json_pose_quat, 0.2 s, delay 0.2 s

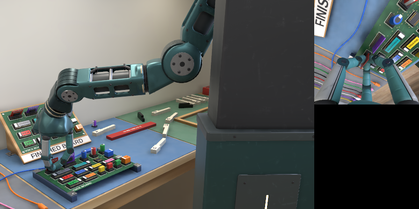R 143 454 39, -1 6 -100, -69 -72 -4, 0, tips 0 -11 152, 6 3 150, -5 3 150. Base. Camera -741 242 469, 96 -6 -28, -6 -100 2
{"arm": {"position": [0.143, 0.454, 0.039], "rotation": [0.026, -0.927, 0.373, 0.015], "gripper": 0.000, "thumb": [0.000, -0.011, 0.152], "index": [0.006, 0.003, 0.150], "middle": [-0.005, 0.003, 0.150]}, "base": [0.000, 0.000, 0.000]}

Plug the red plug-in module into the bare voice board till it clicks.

{"arm": {"position": [0.143, 0.455, 0.041], "rotation": [0.013, -0.927, 0.374, 0.012], "gripper": 0.028, "thumb": [0.000, 0.015, 0.136], "index": [-0.021, -0.012, 0.127], "middle": [0.024, -0.014, 0.126]}}
